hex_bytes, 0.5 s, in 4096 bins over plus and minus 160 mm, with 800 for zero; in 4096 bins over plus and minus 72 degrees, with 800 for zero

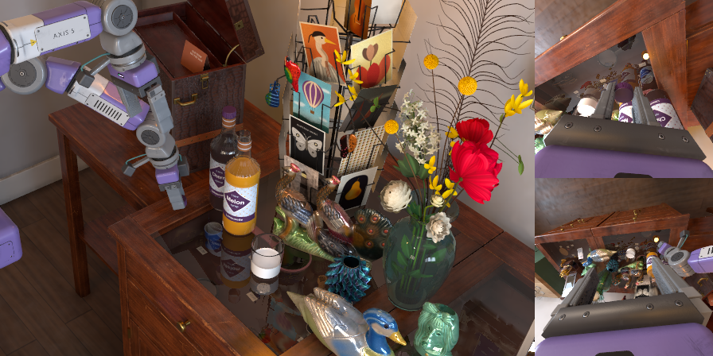R -161 919 1271, 27 96 -3, -65 21 73, 94. L -124 1306 1479, 23 97 5, -9 -3 100, 32. Camera 1450, 4 64 77, 100 -7 0

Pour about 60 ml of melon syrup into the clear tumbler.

65B875E6387F61872E00081A9567F97A9707783BDA
